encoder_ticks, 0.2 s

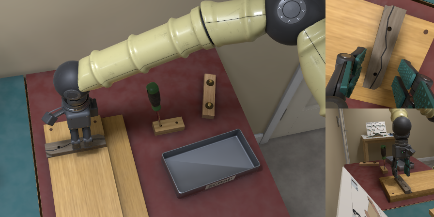R joints 115 9 46 83 -56 -57 -11, 822 42 99, 1 0 -100, 91 -42 1, 54. Torso joints 663. Base. Camera 274 316 1099, 39 -41 -82, -64 -77 8
3359,2153,2569,2997,1416,1394,1922,54,663,0,0,2048

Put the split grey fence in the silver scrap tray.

3347,2141,2566,2984,1417,1399,1923,54,663,0,0,2048
